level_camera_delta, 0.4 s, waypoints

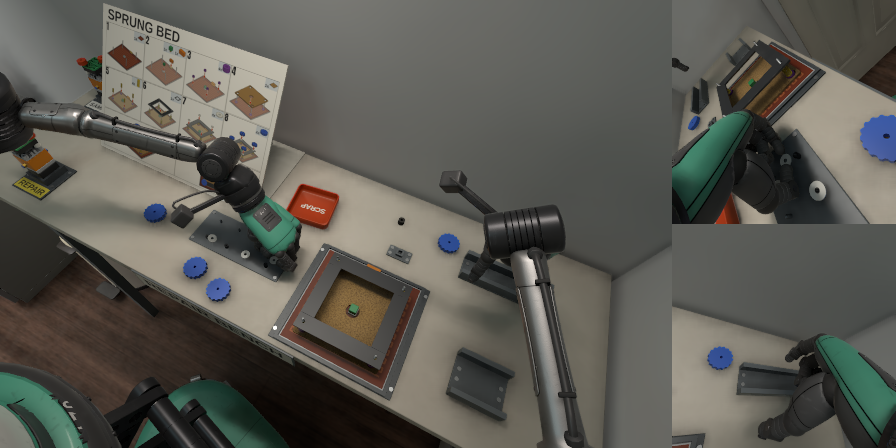R 278 497 275, 0 100 0, 78 0 62, 58, tips 15 -3 124, 15 97 125, 6 44 74, -10 40 66, -22 39 60. L -90 604 319, 0 100 1, -80 -1 60, 6, tips 18 -32 106, 18 -61 108, 6 -43 74, -10 -40 66, -22 -39 59. Base. Camera 603, 3 83 56, 100 -4 0

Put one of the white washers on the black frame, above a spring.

R500500501500500500499t500501500i500500500m500500499r500500499l500500499 L500500500499500499497t500501500i501503500m500500500r500500500l501500500 B500500500
